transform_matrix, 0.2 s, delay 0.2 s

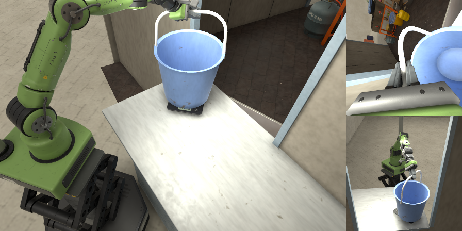R 571 -349 1148, 70 -44 -57, -67 -13 -73, 15. Camera -286 -545 1608, 60 20 -77, 31 -95 0
matrix: -0.246 -0.674 0.697 0.571 -0.891 -0.126 -0.437 -0.349 0.382 -0.728 -0.569 1.148; gripper: 0.015

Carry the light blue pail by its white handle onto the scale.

matrix: -0.245 -0.677 0.694 0.572 -0.893 -0.122 -0.434 -0.349 0.379 -0.726 -0.574 1.146; gripper: 0.073
